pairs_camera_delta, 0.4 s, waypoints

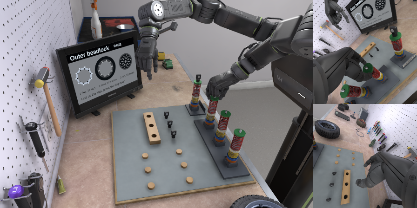R -12 -105 768, 14 85 51, -32 53 -78, 28, tips 13 11 104, 13 68 105, 5 36 62, -8 34 55, -18 33 50. L 211 -26 818, -6 77 64, 100 4 5, 16, tips 12 -19 105, 12 -58 105, 5 -37 52, -9 -36 47, -18 -35 43. Base. Camera 601, 3 -82 -57

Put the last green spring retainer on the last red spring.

R: position x=+0 y=+0 z=+0 grip=+1 thumb thumb_x=-1 thumb_y=-1 thumb_z=+0 index index_x=+0 index_y=+0 index_z=+0 middle middle_x=+0 middle_y=+0 middle_z=+0 little little_x=+0 little_y=+0 little_z=+0 | L: position x=-4 y=-17 z=-11 rotation rx=+0.1 ry=-0.3 rz=-0.3 grip=+4 thumb thumb_x=+0 thumb_y=+3 thumb_z=+0 index index_x=+0 index_y=-5 index_z=+0 middle middle_x=+0 middle_y=+0 middle_z=+0 ring ring_x=+0 ring_y=+0 ring_z=+0 little little_x=+1 little_y=+1 little_z=+1 | base forward=+0 left=+0 turn_left=+0.0
